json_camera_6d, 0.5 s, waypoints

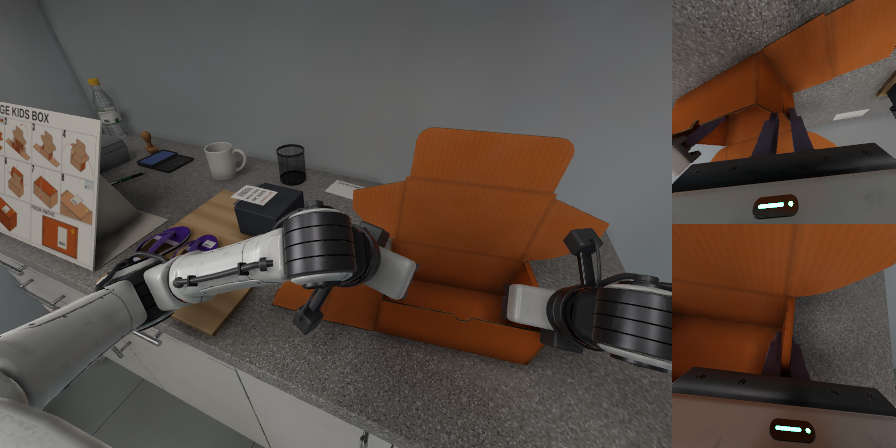R 312 141 504, 16 20 97, 97 16 -20, 9. L 91 72 490, 41 20 89, -82 -35 46, 20. Base. Head 25 38. Camera 444, 0 -79 -62
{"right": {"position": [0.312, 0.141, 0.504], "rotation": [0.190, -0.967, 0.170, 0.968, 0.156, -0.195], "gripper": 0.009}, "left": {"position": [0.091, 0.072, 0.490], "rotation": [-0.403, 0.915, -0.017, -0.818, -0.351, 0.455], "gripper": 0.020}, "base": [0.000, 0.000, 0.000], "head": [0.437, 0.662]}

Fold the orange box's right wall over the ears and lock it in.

{"right": {"position": [0.312, 0.141, 0.504], "rotation": [0.192, -0.967, 0.169, 0.968, 0.158, -0.195], "gripper": 0.000}, "left": {"position": [0.092, 0.040, 0.468], "rotation": [-0.402, 0.915, -0.018, -0.818, -0.350, 0.457], "gripper": 0.020}, "base": [0.000, 0.000, 0.000], "head": [0.437, 0.663]}
